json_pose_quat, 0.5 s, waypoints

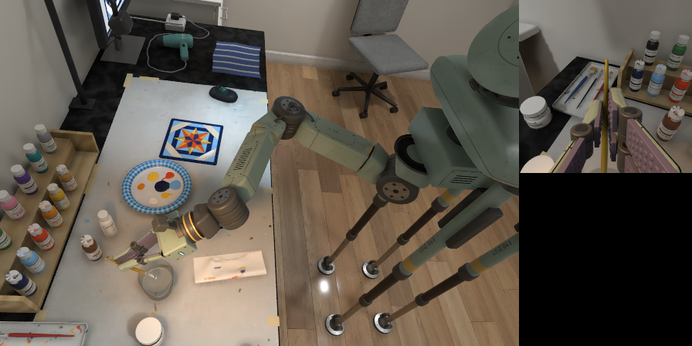R 906 260 214, 84 33 -44, 37 -93 0, 5. Camera 727 544 907, -12 -62 -78, -99 2 14
{"arm": {"position": [0.906, 0.260, 0.214], "rotation": [0.097, -0.833, -0.159, -0.521], "gripper": 0.005}}

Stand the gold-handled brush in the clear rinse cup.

{"arm": {"position": [0.896, 0.253, 0.147], "rotation": [0.097, -0.834, -0.158, -0.520], "gripper": 0.006}}
